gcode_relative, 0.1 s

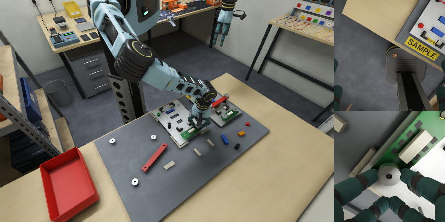R 473 -211 63, -2 8 -100, -98 -20 0, 21, tips 19 -18 131, 19 19 131, -19 5 131, -19 -6 131. L 436 183 315, 0 0 -100, 0 -100 0, 112, tips 19 66 131, 19 -66 131, -19 -66 131, -19 66 131. Base. Camera 550 -733 716, -29 60 -75, 91 42 -1

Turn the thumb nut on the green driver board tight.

T1 G91 G1 X0.6 Y0.1 Z0.2 A0.0 B0.0 C-1.5 S4.3
T1 M100 (middle) 0.0 0.2 1.0
